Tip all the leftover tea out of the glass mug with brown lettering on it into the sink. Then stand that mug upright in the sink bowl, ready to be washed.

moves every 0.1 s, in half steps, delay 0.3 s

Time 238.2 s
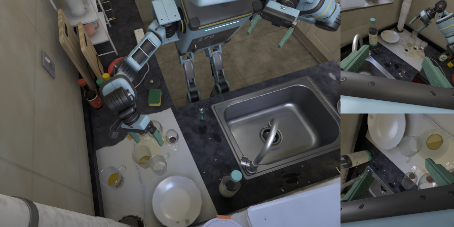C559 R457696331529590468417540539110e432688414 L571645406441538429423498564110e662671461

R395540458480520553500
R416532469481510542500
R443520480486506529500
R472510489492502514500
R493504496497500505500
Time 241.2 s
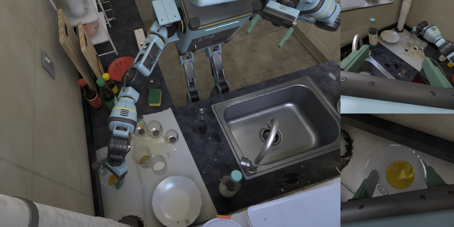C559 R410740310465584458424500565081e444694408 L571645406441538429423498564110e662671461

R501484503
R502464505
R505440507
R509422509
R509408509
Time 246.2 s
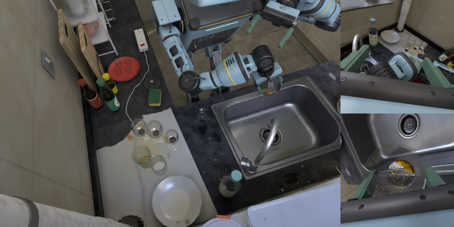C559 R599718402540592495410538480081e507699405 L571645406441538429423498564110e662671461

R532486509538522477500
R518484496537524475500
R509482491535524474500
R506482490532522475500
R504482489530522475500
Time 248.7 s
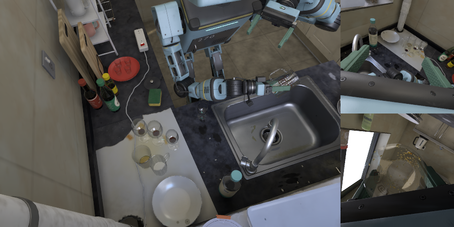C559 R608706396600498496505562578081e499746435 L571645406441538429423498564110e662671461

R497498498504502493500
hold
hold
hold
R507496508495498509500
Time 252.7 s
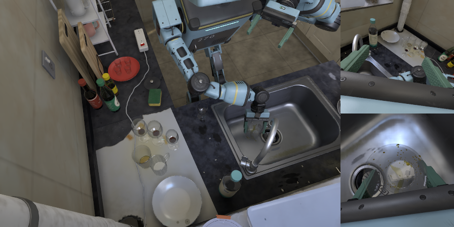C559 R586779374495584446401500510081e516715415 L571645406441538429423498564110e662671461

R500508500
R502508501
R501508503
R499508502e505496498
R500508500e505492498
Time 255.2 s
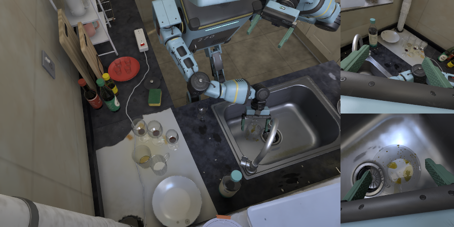C559 R586774377495584446401501510109e515713414 L571645406441538429423498564110e662671461

R501404539e508432482
R501414535
R502428529e508452493
R501448523e510450494
R502464517e508462498
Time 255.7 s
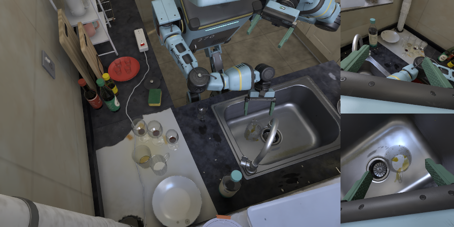C559 R587748387495584445401501510109e515700408 L571645406441538429423498564110e662671461

R502482508
R501492503
hold
hold
hold
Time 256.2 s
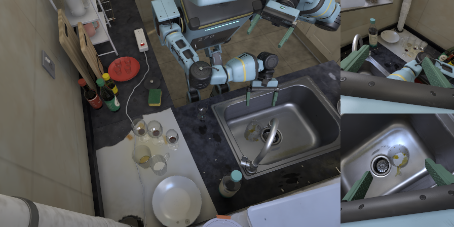C559 R588738391495584446401501510109e516690407 L571645407441538429423498564110e662671461

hold
hold
hold
hold
hold
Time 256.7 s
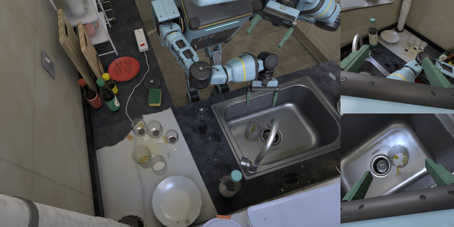C559 R588737391495584446401500510109e516690407 L571645406441538429423498564110e663671461

hold
hold
hold
hold
hold
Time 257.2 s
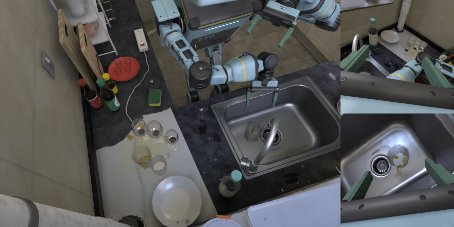C559 R588738391495584446401500510109e516690407 L571645406441538429423498564110e663671461

hold
hold
hold
hold
hold
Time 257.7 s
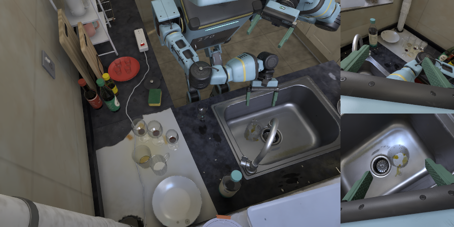C559 R588738391495584446401500510109e516690407 L571645406441538429423498564110e663671461

done
